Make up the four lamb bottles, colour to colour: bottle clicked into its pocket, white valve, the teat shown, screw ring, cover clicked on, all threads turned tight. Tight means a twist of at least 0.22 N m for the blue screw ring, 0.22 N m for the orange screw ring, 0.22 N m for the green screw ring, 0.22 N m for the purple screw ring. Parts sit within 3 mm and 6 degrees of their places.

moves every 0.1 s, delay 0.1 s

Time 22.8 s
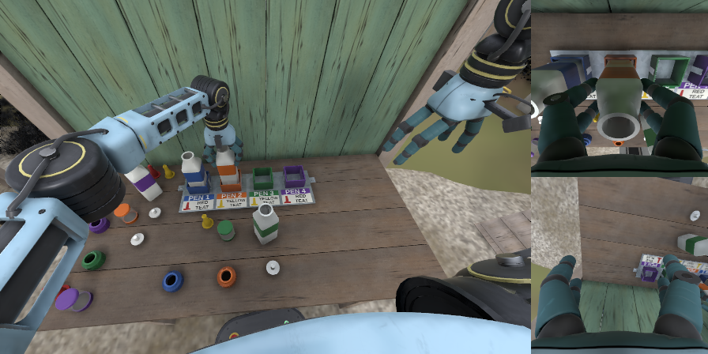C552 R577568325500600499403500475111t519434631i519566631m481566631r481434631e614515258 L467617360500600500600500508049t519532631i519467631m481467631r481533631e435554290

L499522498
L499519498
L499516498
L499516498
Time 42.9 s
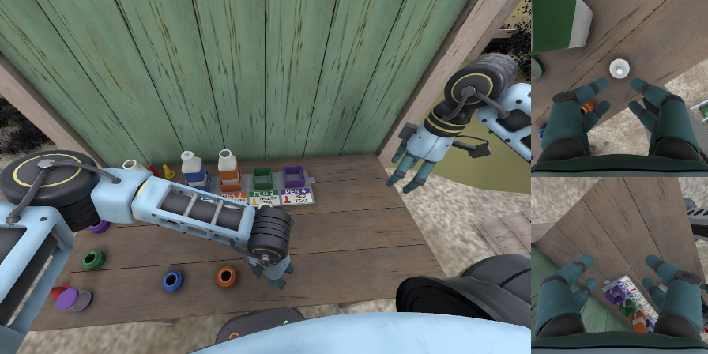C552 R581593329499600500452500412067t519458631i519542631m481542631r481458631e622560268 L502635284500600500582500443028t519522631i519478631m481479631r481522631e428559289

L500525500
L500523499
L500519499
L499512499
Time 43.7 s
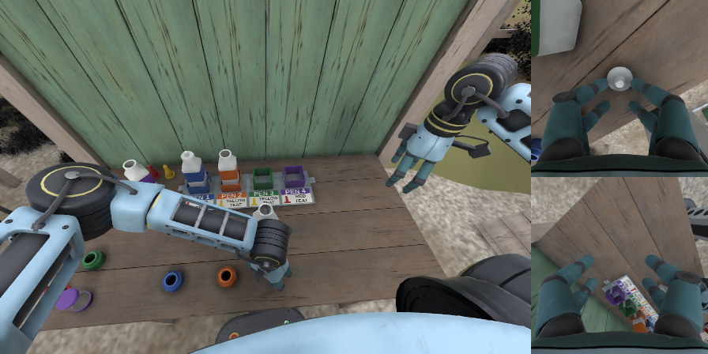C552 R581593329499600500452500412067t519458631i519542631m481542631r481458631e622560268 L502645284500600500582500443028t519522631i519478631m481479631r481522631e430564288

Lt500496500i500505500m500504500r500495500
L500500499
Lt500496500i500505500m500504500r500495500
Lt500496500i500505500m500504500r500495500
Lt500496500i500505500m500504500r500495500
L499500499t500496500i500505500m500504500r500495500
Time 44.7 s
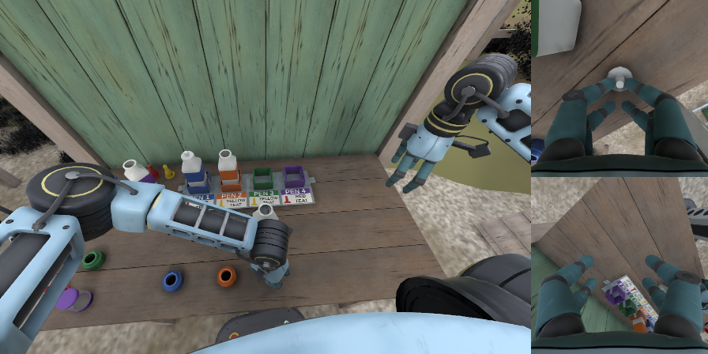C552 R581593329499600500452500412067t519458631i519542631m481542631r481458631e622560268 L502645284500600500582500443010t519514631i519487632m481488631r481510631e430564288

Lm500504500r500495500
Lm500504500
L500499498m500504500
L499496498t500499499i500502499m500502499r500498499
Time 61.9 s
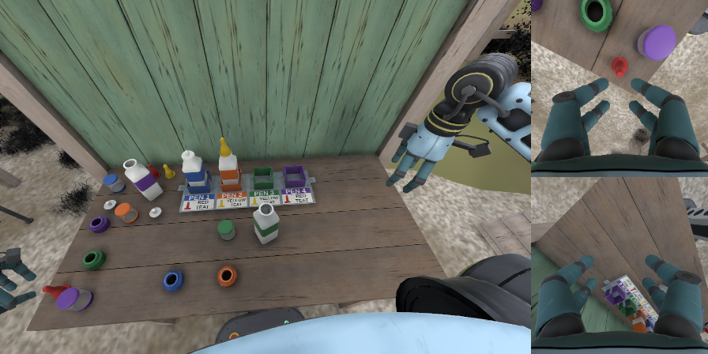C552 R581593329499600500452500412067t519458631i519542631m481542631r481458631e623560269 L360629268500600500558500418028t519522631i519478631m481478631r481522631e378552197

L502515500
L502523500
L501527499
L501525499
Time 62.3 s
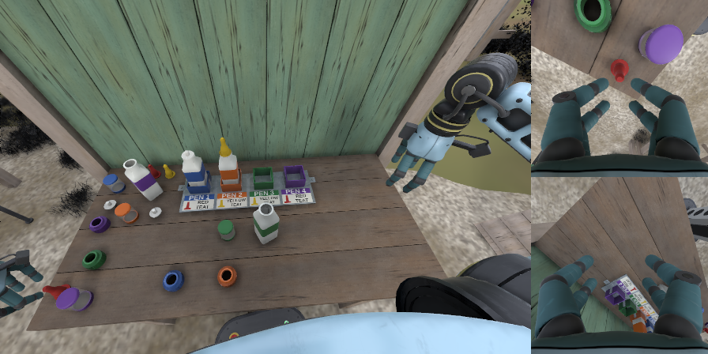C552 R581593329499600500452500412067t519458631i519542631m481542631r481458631e623560269 L361634269500600500558500419028t519522631i519478631m481478631r481522631e378552199

L500520498
L500512499
hold
hold
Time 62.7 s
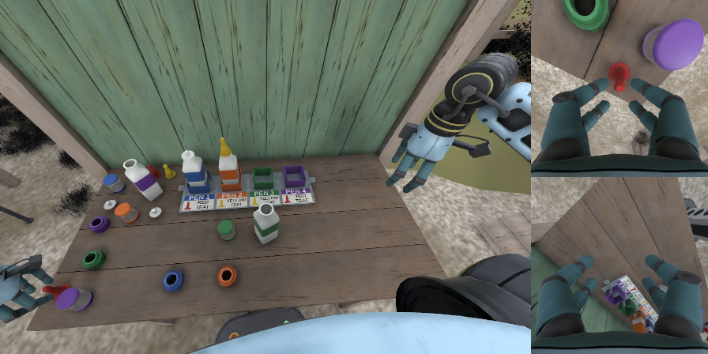C552 R581593329499600500452500412067t519458631i519542631m481542631r481458631e623560269 L361641269500600500558500418028t519522631i519478631m481478631r481522631e377552201

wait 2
Lt500496501i500504501m500506500r500494500
L501500499
Lt500495500i500505500m500506500r500494500
Lt500494500i500506500m500506500r500494500
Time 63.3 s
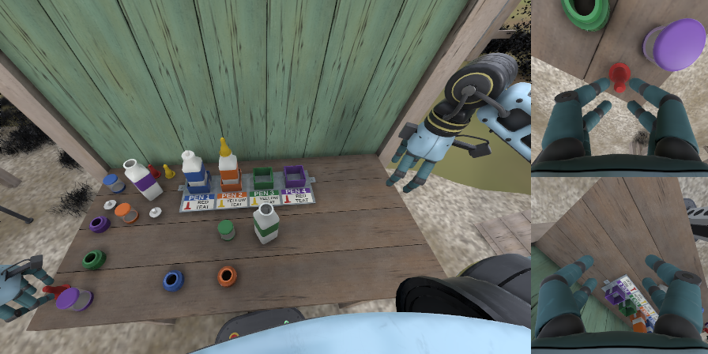C552 R581593329499600500452500412067t519458631i519542631m481542631r481458631e623560269 L361641269500600500558500418023t519519631i519481632m481482631r481518631e377552202

Lt500494500i500506500m500506500r500494500
Lt500495500i500506500m500506500r500494500
Lt500494500i500503500m500506500r500494500
Lt500499499i500501499m500506499r500494499
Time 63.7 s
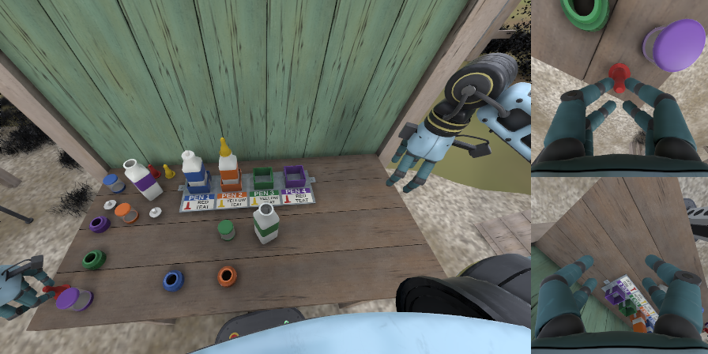C552 R581593329499600500452500412067t519458631i519542631m481542631r481458631e623560269 L361641269500600500558500418011t519514632i519486632m481488631r481512631e377552202

Lt500500499m500506500r500494500
Lt500495498i500508497m500504498r500496498
Lt500491498i500513496m500508496r500492496
Lt500491497i500513495m500508495r500492495
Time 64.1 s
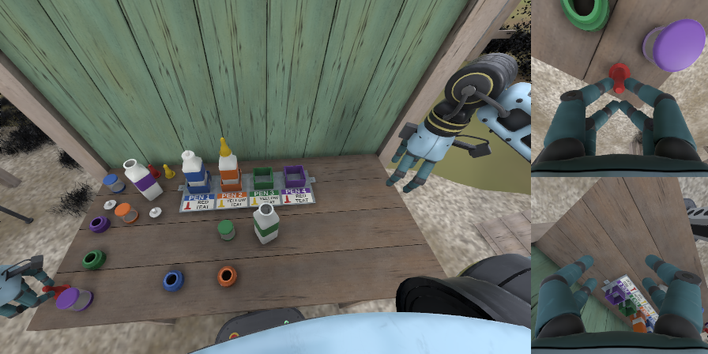C552 R581593329499600500452500412067t519458631i519542631m481542631r481458631e623560269 L361641269500600500558500418010t519512631i519486631m481493631r481507631e377552202

L500499499
L500496500
L502490501
L505482504
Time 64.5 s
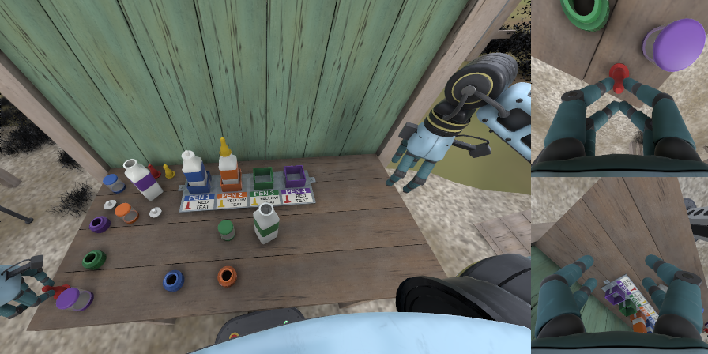C552 R581593329499600500452500412067t519458631i519542631m481542631r481458631e623560269 L361641269500600500558500418008t519511631i519487631m481494630r481506630e377552201

L514476513500498500500
L523472523500495500500
L534471535500490500500
L541471543500486500500
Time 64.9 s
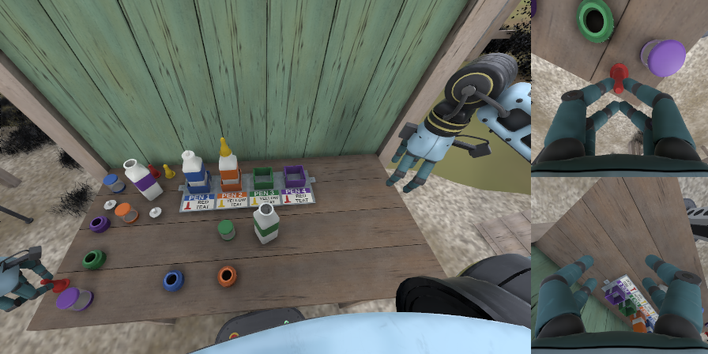C552 R581593329499600500452500412067t519458631i519542631m481542631r481458631e623560269 L364634273500600500560500420007t519511631i519487631m481494630r481506630e377552202

L546471547500483500500
L548471548500481500500
L549471548500480500500
Re500501500 L549471548500480500500e499495553
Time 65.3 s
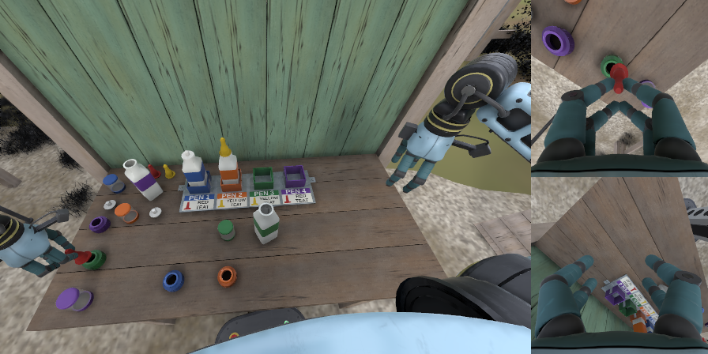C552 R581593329500600500452500412067t519458631i519542631m481542631r481458631e623560268 L378624288499600500573500432007t519510631i519487631m481494630r481506630e374552213

L549471548500480500500
L548471548500479500500
L548471548501479500500
L548471549501479499500
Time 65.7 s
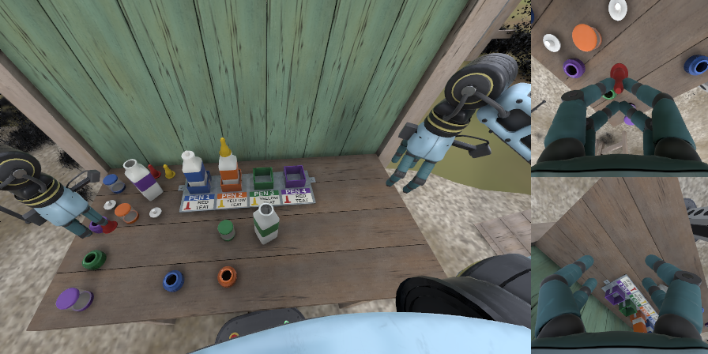C552 R581593329499600500452500412067t519458631i519542631m481542631r481458631e622560268 L396613307499600499589500454007t519510631i519487631m481494630r481506630e375550237

L548471549501480499500
L548471548501480500500e526488557
L549471548501480500500e532486557
L549471548501480500500e537485554
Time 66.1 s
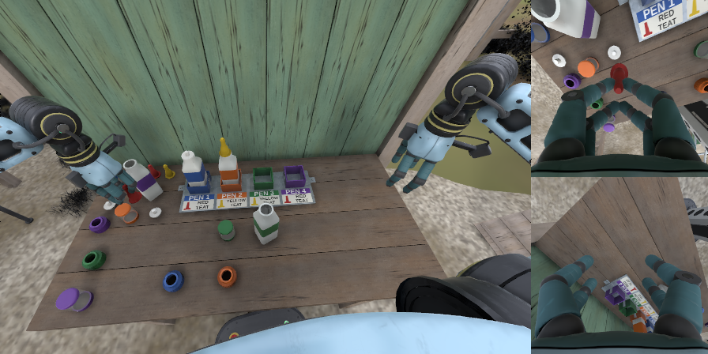C552 R581593329499600500452500412067t519458631i519542631m481542631r481458631e622560268 L412604324500600499597500476007t519510631i519487631m481494630r481506630e383546257

L548471548501480500500
L546471546501481500500
L543474543501484500500
L538478538501488500500
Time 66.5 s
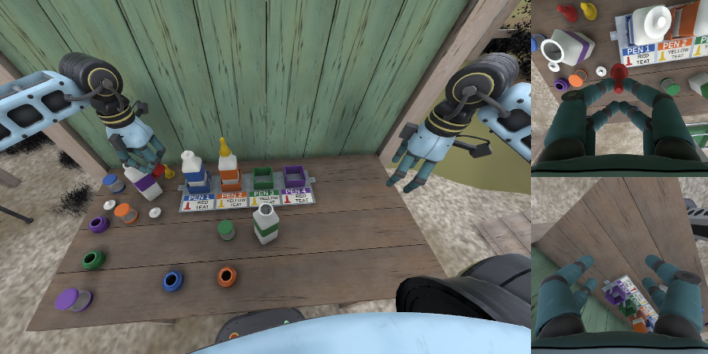C552 R581593329499600500452500412067t519458631i519542631m481542631r481458631e622560268 L426595339500600499600500496007t519510631i519487631m481494630r481506630e393542270

L531484531501492500500
L524491524
L515501516502498500500
L508509509
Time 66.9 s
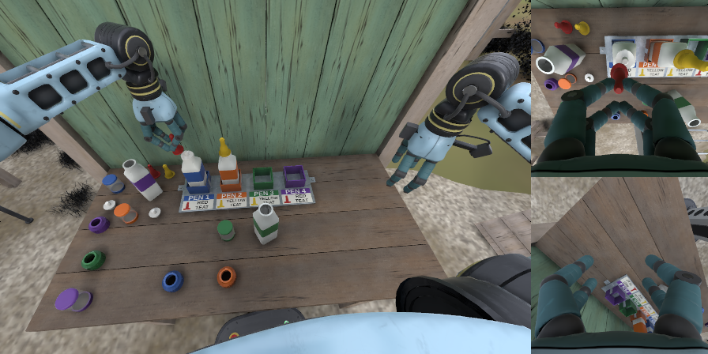C552 R581593329499600500452500412067t519458631i519542631m481542631r481458631e622561268 L438589350500600498600500508007t519510631i519487631m481494630r481506630e408540280

L503509503
L500505500
hold
hold
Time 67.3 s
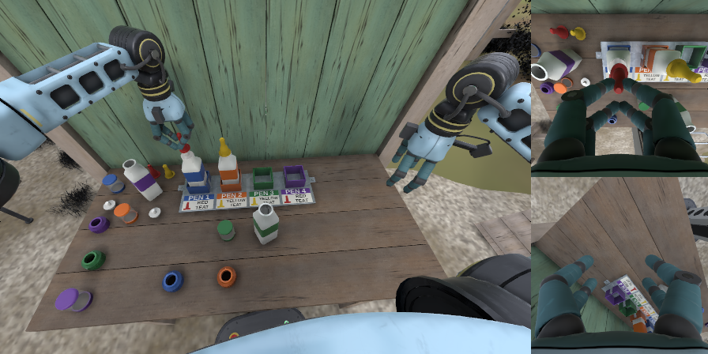C552 R581593329499600500452500412067t519458631i519542631m481542631r481458631e622560268 L440591353500600500600500508007t519510631i519487631m481494630r481506630e411541282

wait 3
L498500498
hold
L498500498
hold
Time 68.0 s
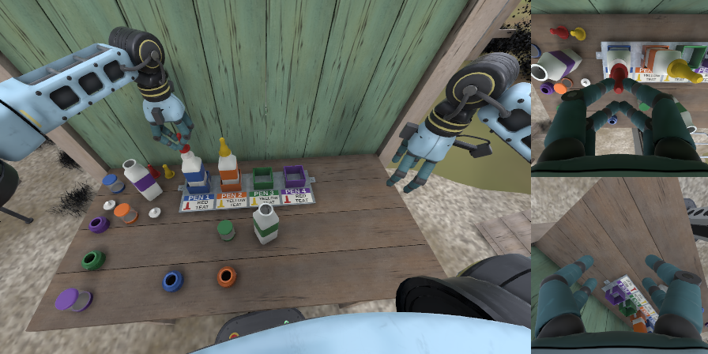C552 R581593329499600500452500412067t519458631i519542631m481542631r481458631e622561268 L440592353500600500600500508007t519510631i519487631m481494630r481506630e410541282

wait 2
L499502499
L498506500500500499500
L498509500
L499511499
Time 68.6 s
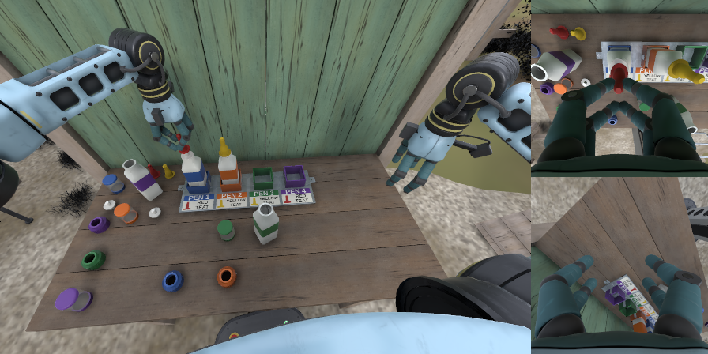C552 R581593329499600500452500412067t519458631i519542631m481542631r481458631e622561268 L439592353500600500600500508007t519510631i519487631m481494630r481506630e410542282

L499512499
L499511499
L499510499
L499509499
